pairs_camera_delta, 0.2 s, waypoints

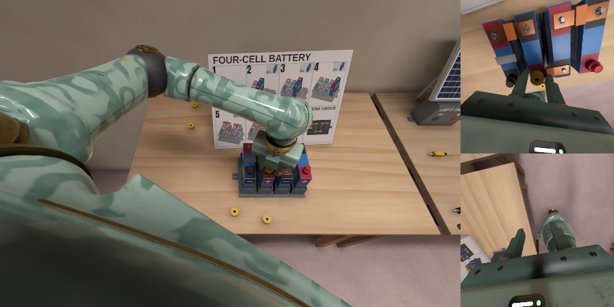R 476 171 387, 0 52 85, 5 85 -52, 52. L 111 40 566, 1 52 85, 91 35 -22, 34. Base. Camera 647, 0 -53 -85

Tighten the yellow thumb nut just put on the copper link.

R: position x=+0 y=+0 z=+0 | L: position x=+0 y=-1 z=+0 rotation rx=-0.1 ry=-2.7 rz=-4.2 grip=-34 | base forward=+0 left=+0 turn_left=+0.0
